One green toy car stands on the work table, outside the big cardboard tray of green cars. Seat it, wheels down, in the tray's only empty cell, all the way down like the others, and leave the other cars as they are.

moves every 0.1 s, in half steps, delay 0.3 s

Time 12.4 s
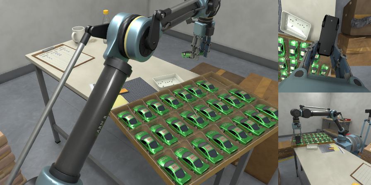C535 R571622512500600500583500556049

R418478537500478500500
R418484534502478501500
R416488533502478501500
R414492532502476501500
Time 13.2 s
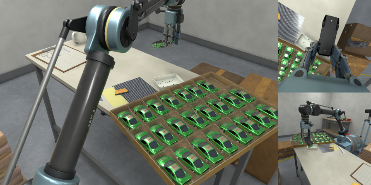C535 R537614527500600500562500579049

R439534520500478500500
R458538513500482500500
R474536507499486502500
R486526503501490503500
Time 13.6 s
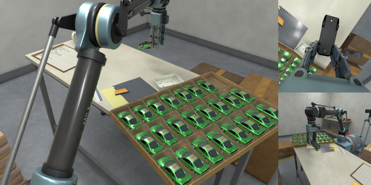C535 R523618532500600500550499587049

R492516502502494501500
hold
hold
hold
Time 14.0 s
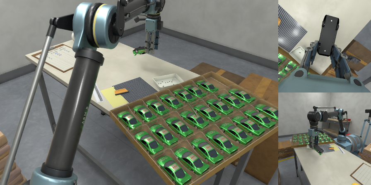C535 R516626534500600500539500592049

R498496499
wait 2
R498498499496500495500
R498498499494500487500
R498500499489500473500
R499500497484500463500
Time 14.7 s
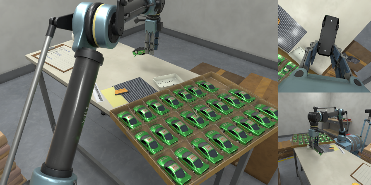C535 R516627534500600500539500592049

R496502499481500456500
R497502498480500454500
R496502499480500454500
R498502499479500455500
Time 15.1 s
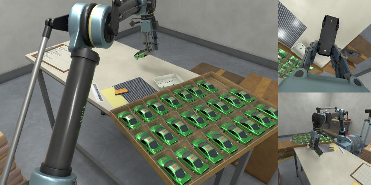C535 R516628534521597491539500592049

R498500499479500455500
R498500499480500454500
R496500499480500454500
R496502499480500454500
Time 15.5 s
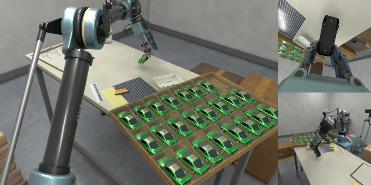C535 R516629534551584479539500592049

R496500499479502455500
R496500499481502456500
R496502499482500462500
R497500498486500470500
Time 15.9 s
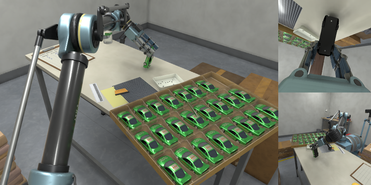C535 R516629534575559469538500592049

R498500499492502480500
R498498499494500487500
R498498499497500493500
hold
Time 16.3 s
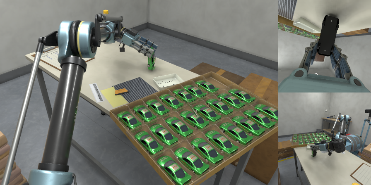C535 R515630534586535464539500592049

hold
hold
hold
R498498499
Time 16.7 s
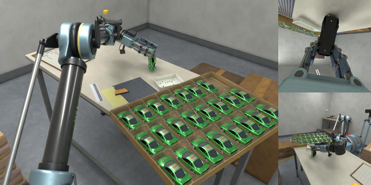C535 R515630534588531463539500592049

R498500499
R498502499
R500504500
R500504500
R498504499
R498502499
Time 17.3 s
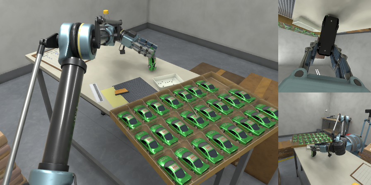C535 R515631534588531463539500592049

R498502499
R498498499
hold
hold
hold
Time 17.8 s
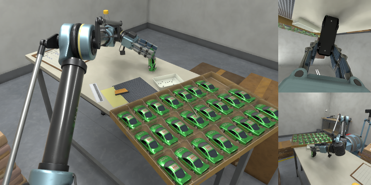C535 R515632534588531463539500592049

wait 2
R494498501500500500506
R489498502
R478500507502498501500
R471500512
R461504515502500501500
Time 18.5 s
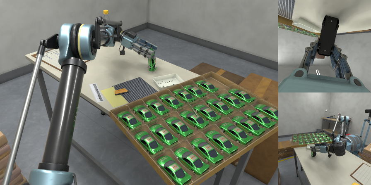C535 R515632535588531463539500592049

R456506516501500503500
R456510516501500503500
R459512516501500503500
R460518517501500503500
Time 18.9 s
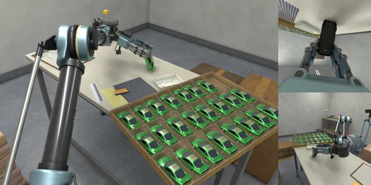C535 R508633537587532464538500592049

R461520515
R465522513503500502500
R468524512
R469526511502500504500
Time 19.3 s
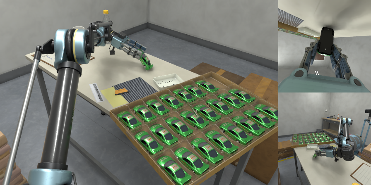C535 R500636541587534464538500592049

R472528510
R477526509501500503500
R484524506
R489516502
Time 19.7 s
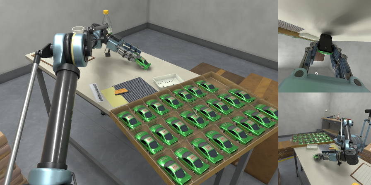C535 R493642544586536465538500592049

R492510502502500501500
hold
hold
hold
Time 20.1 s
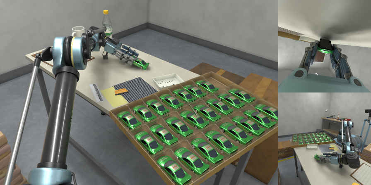C535 R490647545586537465538500592049

R498502499
R498506499
R497508501
R496508499
R497506498
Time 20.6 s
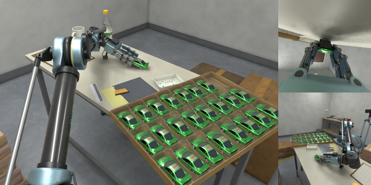C535 R490648545586538465538500592049

R498502499
hold
R498500499499500502525
hold
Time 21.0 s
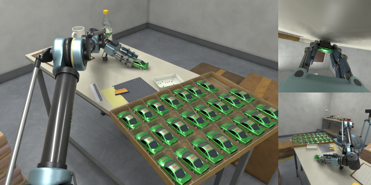C535 R489650545586537465538500592050

R498498499500500500500
hold
hold
R501494498
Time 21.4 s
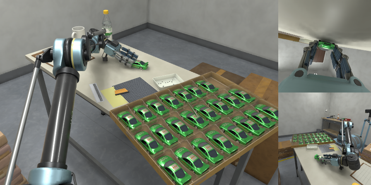C535 R489650545586537464538500592063

R501490498502500501500
R502484497503500507500
R503480495506500513500
R508478496513500528500
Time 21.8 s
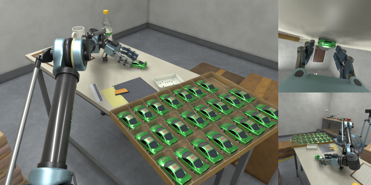C535 R489650545586537465538500592075

R507480497517500540500
R508480496521500548500
R505480496522500550500
R509480494521500552500
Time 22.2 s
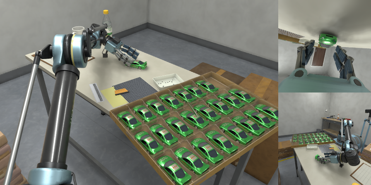C535 R490647545583544466538500592075

R508482496521500552500
R512482493524500551500
R509482494524500551500
R512482493522500550500
